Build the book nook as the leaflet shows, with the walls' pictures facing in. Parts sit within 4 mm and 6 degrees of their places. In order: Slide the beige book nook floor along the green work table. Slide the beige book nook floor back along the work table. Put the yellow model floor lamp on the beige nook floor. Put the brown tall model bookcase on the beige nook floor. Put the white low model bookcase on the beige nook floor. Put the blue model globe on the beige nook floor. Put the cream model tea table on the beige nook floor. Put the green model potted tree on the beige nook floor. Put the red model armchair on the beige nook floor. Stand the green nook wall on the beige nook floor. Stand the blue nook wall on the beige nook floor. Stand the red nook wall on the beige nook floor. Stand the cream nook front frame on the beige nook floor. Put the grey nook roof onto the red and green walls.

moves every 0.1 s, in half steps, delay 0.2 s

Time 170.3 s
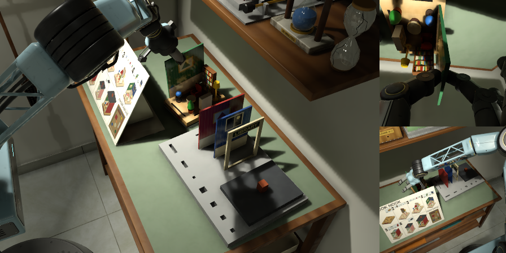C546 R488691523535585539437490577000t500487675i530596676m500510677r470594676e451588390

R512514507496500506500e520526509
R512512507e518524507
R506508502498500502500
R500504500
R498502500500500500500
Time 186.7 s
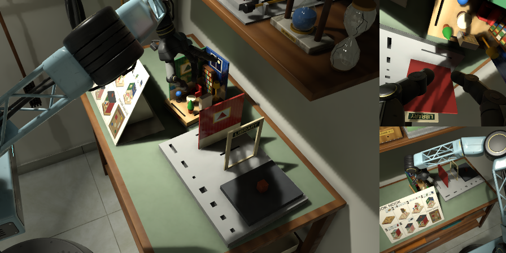C546 R498696495535592481560493579026t500474676i530625657m500524678r470622659e458598400

R507530450498478532500
R505522450498478532500
R498516452498476530500e522538451
R496510454498476530500e520540453
R496506454500476530500e518538455
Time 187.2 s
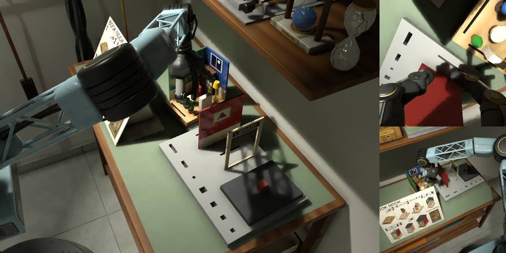C546 R499704481510598484542511590026t500474676i530625657m500524678r470622659e465608385

R496502456503474528500e514534457
R492500458505474528500e514534459
R494498458505474526500e512534461
R496496460505472526500e512536465
R496496462505470524500e510534468
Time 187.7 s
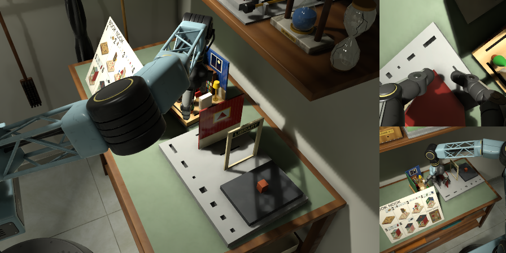C546 R497705470488598486516516597026t500474676i530625657m500524678r470622659e469617372

R498498464507470522500e509534470
R500498466509470520500e509536472
R504498468509470520500
R506498468511470521500
R509498472511470521500
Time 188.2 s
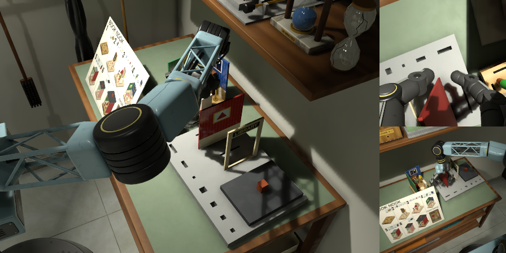C546 R497704460472595487486509599026t500474676i530625657m500524678r470622659e472626363

R515498475511470521500
R523498481511472519500e506512506
R531500490509476514500e501492520
R526498497508484508500e501486524
R514500501502492504500e499492514
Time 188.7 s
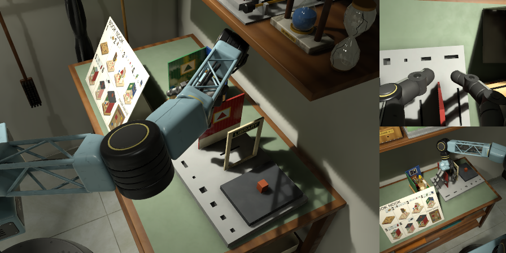C546 R500703454459591488460493591026t500474676i530625657m500524678r470622659e474633360

hold
hold
hold
R521502513t500505500m500497500r500502498
R545506528t500506500m500495500e507500552
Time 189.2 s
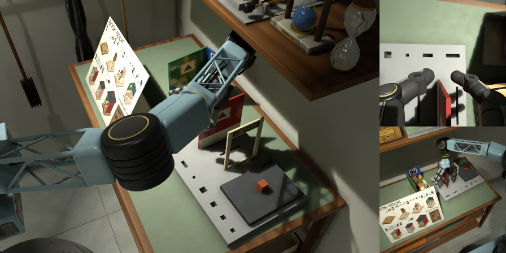C546 R503703454457590488455491589026t500474676i530625657m500524678r470622659e474632363

R562510539t500506500m500495500e508496577
R566508539t500506500m500495500r500503497e508506579
R556504533t500506500m500495500e507516564
R539506522t500506500m500495500e506516544
R519502511t500506500m500495500e503508522
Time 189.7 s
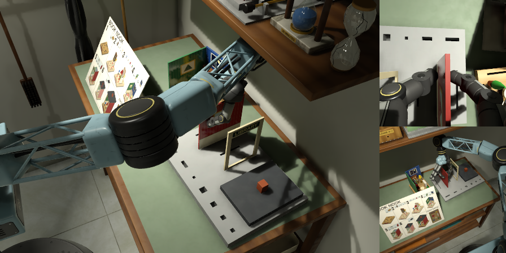C546 R516705462457589488455490589014t500481676i530625657m500518678r470621660e476633377

Rt500506500m500495500
Rt500506500m500495500
Rt500504498i500499501m500494498
Rt500510495i500494505m500483492r500501499
Rt500517491i500493506m500472485r500497502
Rt500519490i500493506m500470484r500494505
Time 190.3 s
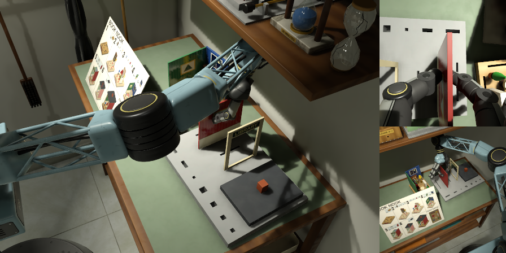C546 R520705464457590488455491589002t500488677i530625657m500513679r470621661e476635383

Rt500519490i500492506m500470484r500493505
Ri500492506r500495503
Ri500492506r500496503
R500496500i500492505r500494504
R500484500i500492505r500494504e494480506
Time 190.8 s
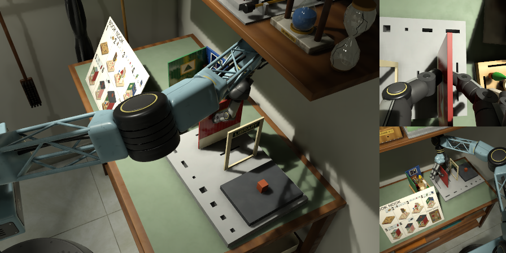C546 R520705464457590488455491589000t500489675i530614666m500512678r470611668e476635383

R500470500i500493504r500498501e487462511
R498462500i500493504r500499501
R496462502496504498500r500498501
R488474505480512491500
R475486513467520484500i500497501r500501499
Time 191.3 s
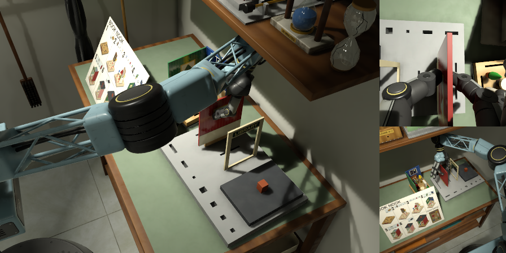C546 R520700464457590488455491589000t500489675i530603673m500512678r470606671e475629384

R467500518459526478500r500499500
R467508518457530474500i500497501r500498501
R467510518460534468500i500497501r500496502e477460549
R465508520466536462500i500497501r500496502e478460539
R467508518470536458500
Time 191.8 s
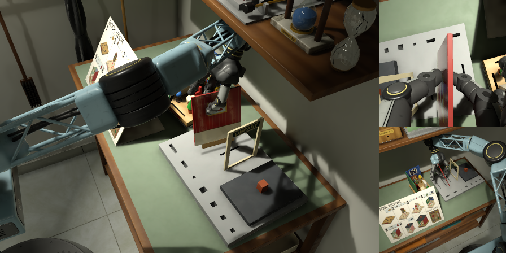C546 R513698467468589467477526594000t500489675i530597675m500512678r470603673e469617397

R469506520476536457500r500497501
R473504521482538455500
R475502519488538455500t500518491r500497501
R479502519492538454500r500496501
R483502521496540454500e469458520
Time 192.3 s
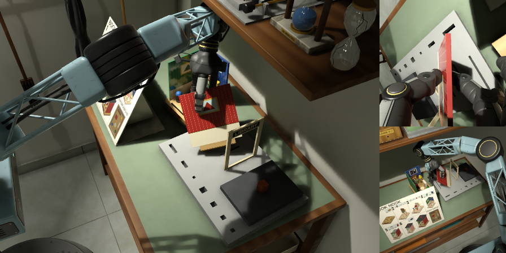C546 R506700471487588455519547586000t500489675i530594676m500512678r470598675e463608404

R485498521502540454500e469460512
R489498519508540454500e468458508
R493496522514540455500e466456506
R495494522516542457500e466458504
R499492520520542459500e468460500
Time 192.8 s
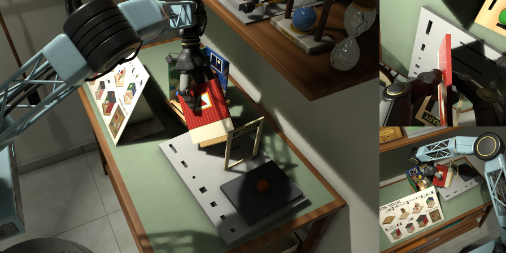C546 R503701476507589454565531570000t500489675i530594676m500512678r470594676e455597409

R503492520524542461500
R505490520528542463500
R509488520530542465500
R511486521532544470500
R513486523533544472500e476474491
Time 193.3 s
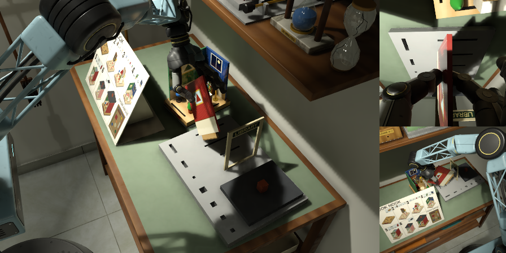C546 R503700482524590465591491541000t500489675i530594676m500512678r470594676e446587410

R517488523535544474500
R519488521539542476500
R519488523541542480500
R519490521541542482500
R523494521543542486500e487484487
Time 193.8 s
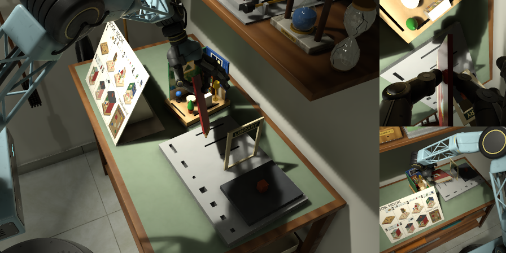C546 R508697489538591483591460490000t500489675i530594676m500512678r470594676e438578408

R525492523545540488500e491488486
R527492521545540490500e493490488
R529492523544542494500
R533488524546542500500
R535486524544540504500
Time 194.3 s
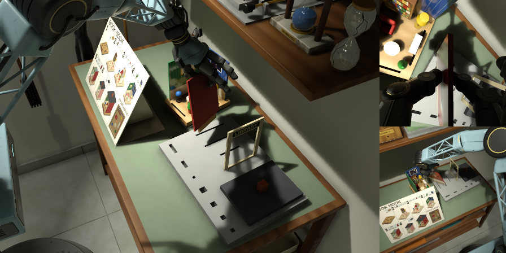C546 R514695495544590500576462447000t500489675i530594676m500512678r470594676e436575406

R531494520536532506500
R523504517526522505500m500469483
R514506509514512505500
hold
hold
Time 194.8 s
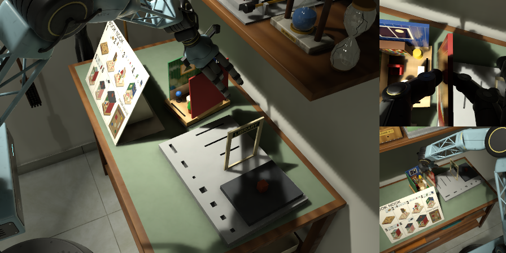C546 R522694501544588516554488417000t500489675i530594676m500512678r470594676e437576404

hold
hold
R494500510
R489502519e501506512
R487506525498500500500e505508516
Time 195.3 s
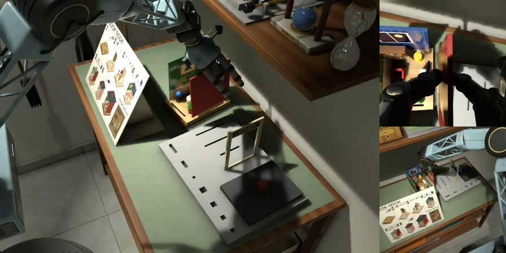C546 R522694501544588517553490416000t500489675i530594676m500512678r470594676e438577404

R489510525e505510520
R493512524498502500500e505510522
R497512520
R499506512
R502502504
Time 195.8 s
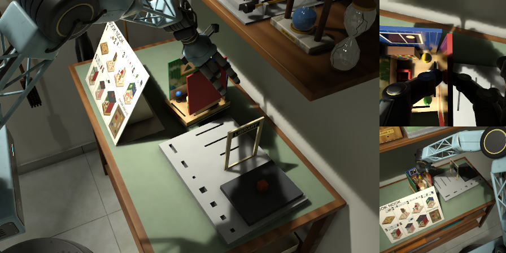C546 R520696507544589516553489416000t500489675i530594676m500512678r470594676e439579408

hold
hold
hold
hold
R496502498
R494504498
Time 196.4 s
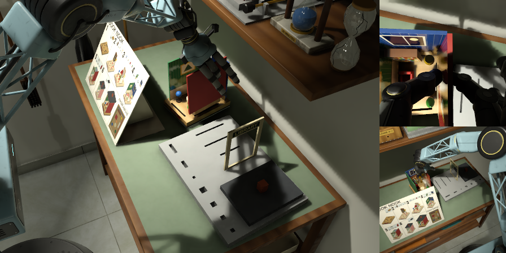C546 R520697509544589515552489415000t500489675i530594676m500512678r470594676e440580410

R496506498
R498508498
R498508498
R496504498
R496502498
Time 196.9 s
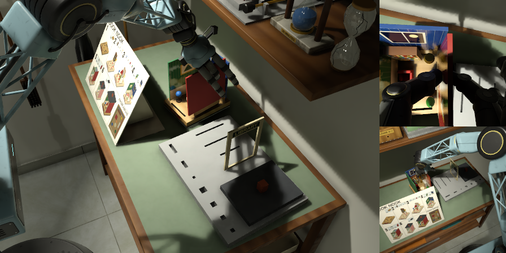C546 R519699508544589515552489415000t500489675i530594676m500512678r470594676e439580410

R496502496
R498506498498500502500
R502510502498500504500
R508516506498500506500
R510518504496500506500
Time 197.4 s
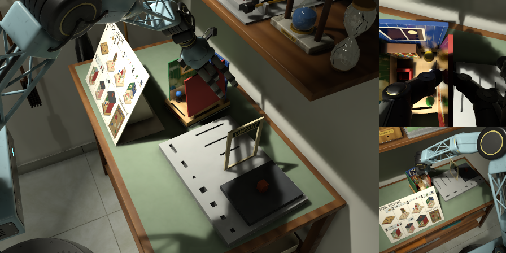C546 R519701508543589515552489416000t500489675i530594676m500512678r470594676e440580411

R510518504496500506500
R508518506496500506500
R506512502
hold
hold
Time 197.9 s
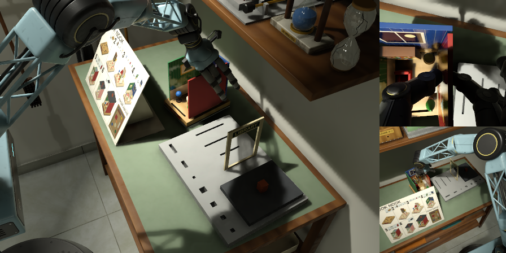C546 R521704509539591512553489416000t500489675i530594676m500512678r470594676e444585412

hold
R498504498500500500500t500509496m500483492
R498502498t500499500m500499500
Rm500501500
hold
Rt500500499
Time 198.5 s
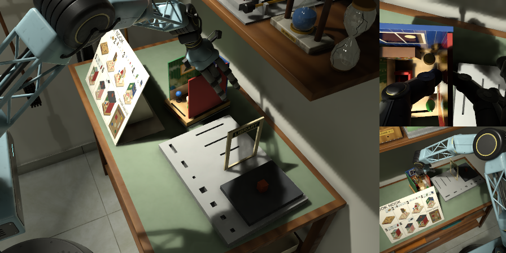C546 R521704510539591512553489416002t500488676i530594676m500513678r470594676e444585413

Rt500499500i500502499m500500499r500502499
Rt500494500i500506497m500504500r500506498
Rt500488500i500517491m500509500r500517491
Rt500487500i500520488m500511500r500520489
R502488500504498496500t500497500i500519488m500501500r500519488
R506466504509498486500t500498500i500513490m500501500r500514490e478476491
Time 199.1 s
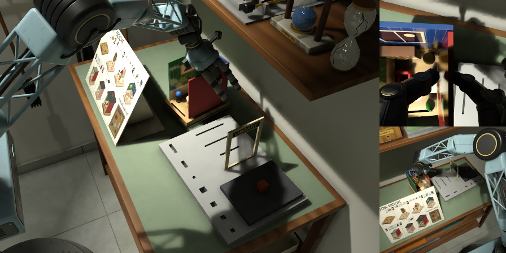C546 R521705509539591512553489416016t500480676i530605671m500520678r470605671e444585412

R510448506511498481500t500498500i500509493m500502500r500509493
R510442508513498479500m500503500r500505495
R510444508515496479500i500503497m500502500
R510444508515496479500i500502499r500503497
R500444498505490480500t500499500
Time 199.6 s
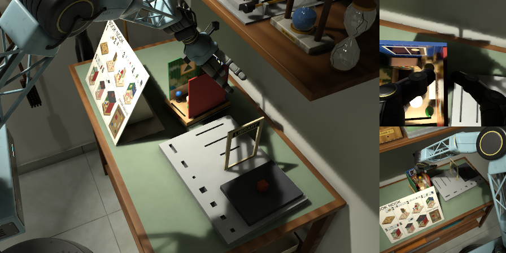C546 R523694511550584521553489416026t500475676i530623658m500524678r470622660e438579411

R483448481491476484500r500505496e461460472
R472456461479462485500r500505496e468462450
R475468447471454487500r500503497
R479480443467450488500
R485486441465448488500
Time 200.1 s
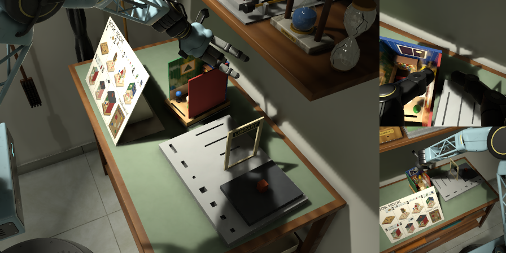C546 R520681506558576528567476430027t500474676i530625657m500524678r470624657e427568406

R491490437465448488500r500503497
R493494438465448488500e503496432
R493500438467448488500e508500430
R495506436467448488500e507504432
R495512436467448488500
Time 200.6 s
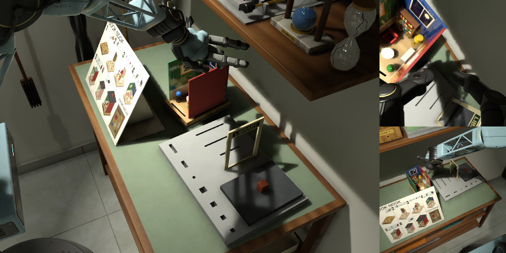C546 R517678491553579530585451479027t500474676i530625657m500524678r470622660e424564390

R497514438467448488500
R497514436469448488500
R497516436469446488500e514516427
R497516434471446489500e516520423
R499516434471446487500e516524423
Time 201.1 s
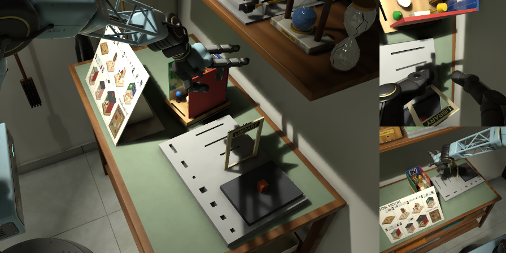C546 R516681474548582530575444534027t500474676i530625657m500524678r470622660e425565374

R499516436471446487500
R499518438471446487500
R501518436473446489500
R499518436473444489500e514542417
R501518436473444487500e514546417
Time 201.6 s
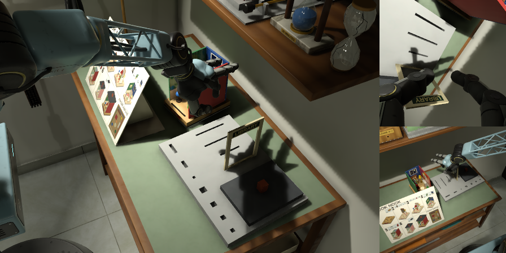C546 R515686457543585531540452578027t500474676i530625657m500524678r470622660e428570354

R503518438475444487500e512546421
R505518440475444487500e512548423
R507518438475444487500e510552424
R511518440477444487500e512556428
R515518445477444487500e511558434
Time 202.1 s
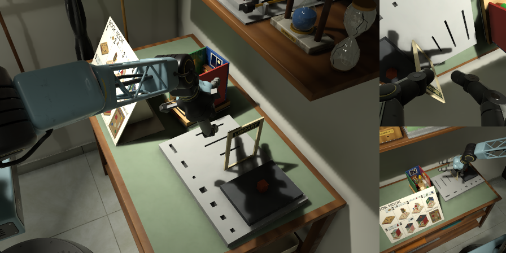C546 R515690441538587531489471595027t500474676i530625657m500524678r470622660e431582333

R520518455481450489500e515556449
R527514473484462491500e520548469
R525510487490478494500
R514504499
hold
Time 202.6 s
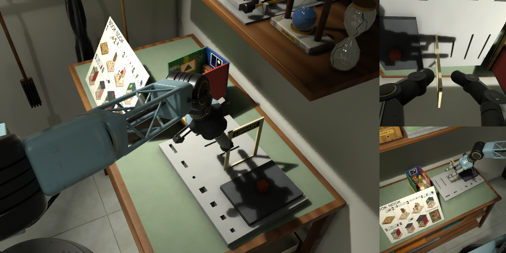C546 R520694430533589531448489585027t500474676i530625657m500524678r470622660e434596318

R500500500500500500500
R500502500
hold
hold
hold
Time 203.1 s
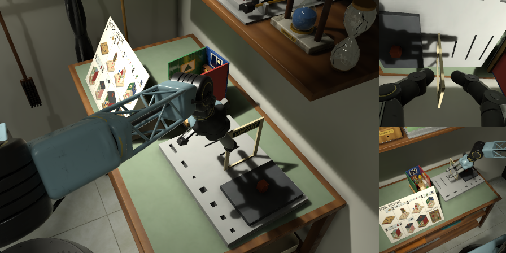C546 R522695430533589531446490584027t500474676i530625657m500524678r470622660e436598318

R525502515t500501500m500498500r500503497
R553506531t500505500m500495500
R574512544500502502500m500495500e560534545
R576510546t500505500m500495500e562538547
R562506537t500505500m500495500e550532541
